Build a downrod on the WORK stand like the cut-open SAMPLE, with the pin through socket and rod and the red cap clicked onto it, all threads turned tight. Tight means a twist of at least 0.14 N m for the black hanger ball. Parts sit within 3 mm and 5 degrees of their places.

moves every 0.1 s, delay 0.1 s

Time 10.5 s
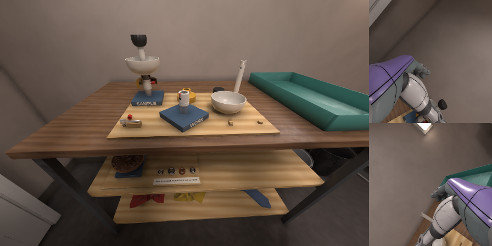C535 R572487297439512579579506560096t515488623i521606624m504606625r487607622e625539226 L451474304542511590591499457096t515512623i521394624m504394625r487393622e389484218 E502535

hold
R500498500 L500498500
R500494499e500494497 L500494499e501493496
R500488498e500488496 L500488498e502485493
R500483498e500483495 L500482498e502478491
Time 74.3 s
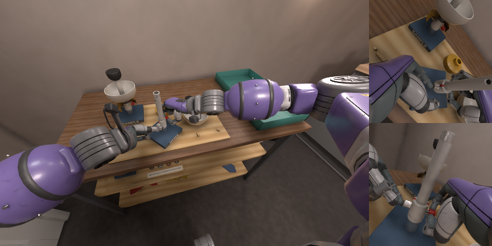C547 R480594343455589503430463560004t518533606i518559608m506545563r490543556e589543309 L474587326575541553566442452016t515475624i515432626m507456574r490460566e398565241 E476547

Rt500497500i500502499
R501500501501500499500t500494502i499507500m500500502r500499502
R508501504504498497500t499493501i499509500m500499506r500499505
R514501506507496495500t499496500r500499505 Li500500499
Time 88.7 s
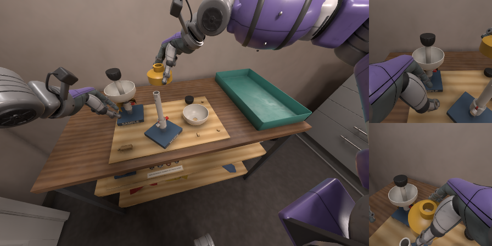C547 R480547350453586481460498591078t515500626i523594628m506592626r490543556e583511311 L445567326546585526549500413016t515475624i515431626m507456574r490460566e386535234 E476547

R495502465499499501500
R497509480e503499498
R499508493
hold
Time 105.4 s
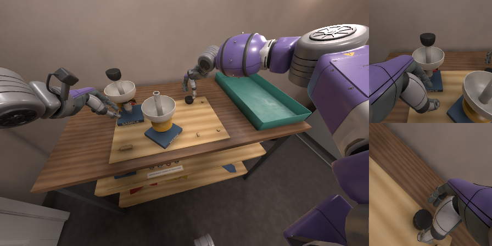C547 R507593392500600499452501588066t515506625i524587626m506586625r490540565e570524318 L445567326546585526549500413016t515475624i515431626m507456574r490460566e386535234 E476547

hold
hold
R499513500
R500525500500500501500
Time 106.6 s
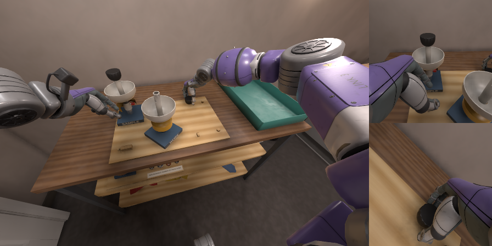C547 R507603393500600500452500588058t515508625i524582626m506580625r490540566e567530320 L445567326546585526549500413016t515475624i515431626m507456574r490460566e386535234 E476547

Rt500503500i500495500m500495500
Ri500495500m500495500
Rt500503500i500494500m500495500
Rt500503500i500494500m500499500
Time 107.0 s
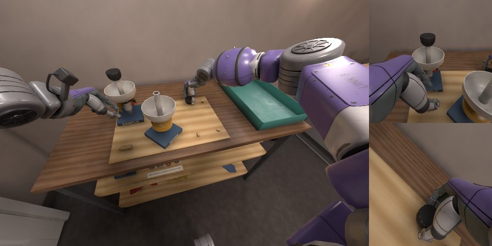C547 R507603393500600500452500588050t515510625i524576626m506575626r490540566e567530320 L445567326546585526549500413016t515475624i515431626m507456574r490460566e386535234 E476547

Rt500504500i500494500m500501500
Rt500504500i500494500
R499497500t500503499i500497499m500497499
R499482498t501509499i499495499m500494499r500500498e503487499
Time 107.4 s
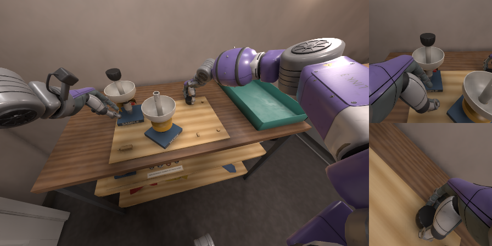C547 R507603393500600500452500588046t515512625i524572626m506575626r490540566e567530320 L445567326546585526549500413016t515475624i515431626m507456574r490460566e386535234 E476547

R498465494500499500500t501515498i499493498m500491498r500500497
R496457483500495500500m500494498
R494458472500491500500t501516498i499491498m500492498r500500497
R492460467500489500500t501516498i499491498r500500497
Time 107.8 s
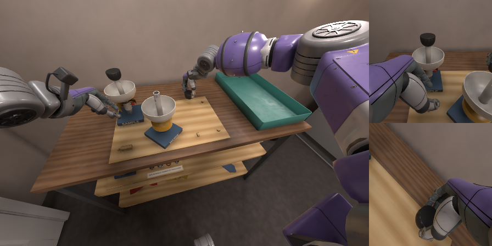C547 R505588388500600500448499585043t515513624i524571625m506572625r490540563e571523318 L445566326546585526549500413016t515475624i515431626m507456574r490460566e386535234 E476547

R491460465500489500500
R490460464499489500500r500500497
R490461464499489500500
R488463464499488500500r500501497e510483491
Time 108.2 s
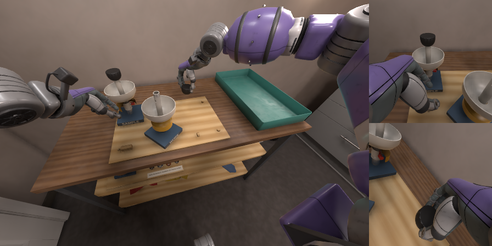C547 R502571373499600501435499576043t515513624i524571625m506571625r490540560e579516314 L445567326546585526549500413016t515475624i515431626m507456574r490460566e386535234 E476547

R485465464500488500500
R480467463500487500500
R478471464499487500500r500501498
R474473464499486500500
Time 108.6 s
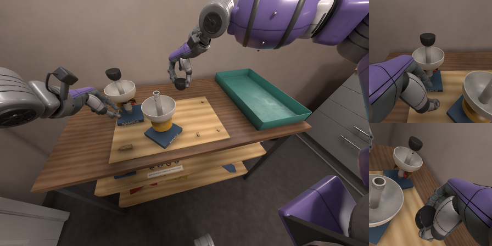C547 R495557358499600501422499563043t515513624i524571625m506571625r490541558e582509311 L445566326546585526549500413016t515475624i515431626m507456574r490460566e386535234 E476547

R471475464499485499500
R469476464500485500500e482485503
R469479465500486500500e482489504
R478491475500490500500e487501506
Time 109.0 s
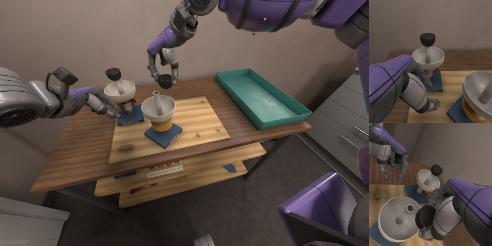C547 R481546341500600501410499543043t515513624i524571625m506571625r490542556e575503312 L445566326546585526549500413016t515475624i515431626m507456574r490460566e386535234 E476547

R487502485499494500500
R495506494
hold
hold
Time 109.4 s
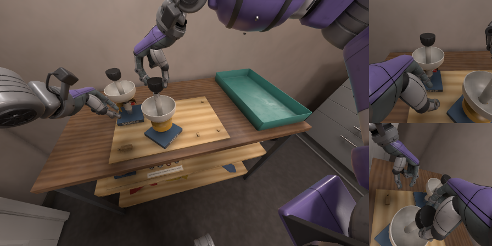C547 R477546336500600500408500538043t515513624i524571625m506571625r490542556e573504313 L445567326546585526549500413016t515475624i515431626m507456574r490460566e386535234 E476547

hold
R498504501502499500500
R496508501504499500500
R496508501504499499500
R498506501
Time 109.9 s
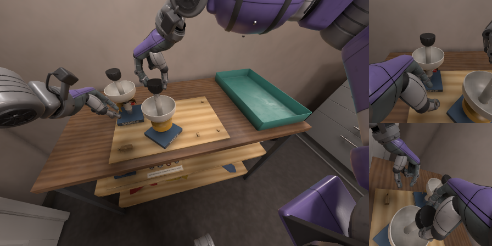C547 R477548337500600503407499537043t515513624i524571625m506571625r490542556e573505314 L445567326546585526549500413016t515475624i515431626m507456574r490460566e386535234 E476547

R500505500t502516498r500501500
R501505500
hold
R500501500
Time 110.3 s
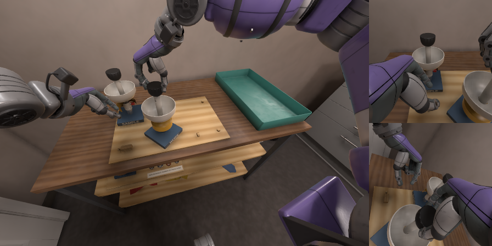C547 R476551337500600505407499537043t516513624i524571625m506571625r490543556e572505314 L445567326546585526549500413016t515475624i515431626m507456574r490460566e386535234 E476547

hold
hold
R500501500500519501500t501508499i499495499m500496499
R500501500500539502500t500499500i500499500m500499500
R500501499500547502500t501500500i500501500m500501500
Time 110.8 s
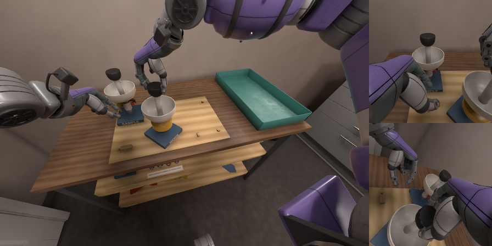C547 R476551337501600505415498553044t515512624i524571625m506571625r490543556e572504314 L445567326546585526549500413016t515475624i515431626m507456574r490460566e386535234 E476547

R499501500500548502500t500501500i500501500m500501500e472476498
R499501501500547502500i500499500m500499500e466485502
R500500500501548502500t500504500m500499500r500497510
R500500500501548502500t501511499i499495499m500496499r500497509
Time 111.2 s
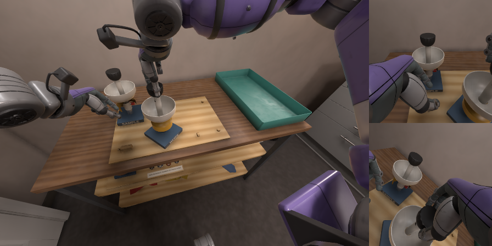C547 R476551337500600504468497595046t515511624i524572626m506572625r490543556e562497314 L445567326546585526549500413016t515475624i515431626m507456574r490460566e386535234 E476547

R500500500501548502500t502517498i499493498m500493498r500499504
R499500500500548502500t502518498i499492498m500492498r500500497
R500500500500548501500t502514499i499493499m500493498r500500497e455493494
R500499500500548501500t502511499i499495499m500495499r500500497
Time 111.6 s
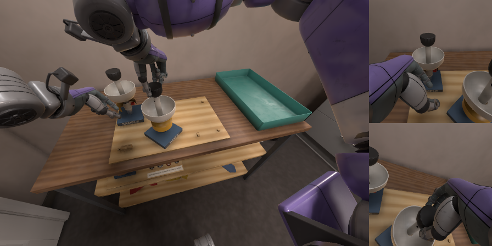C547 R476551337499600504538496593043t515513624i524571625m506572625r490541561e544494314 L445567326546585526549500413016t515475624i515431626m507456574r490460566e386535234 E476547

R500499499500544501500t501507499i499496499m500497499e464498492
R501500498497528501500t500503500i500499500m500499500r500501500
R502500498495511501500t499500500i500501500m500501500r500500502
R503500499t500499500i500501500m500501500
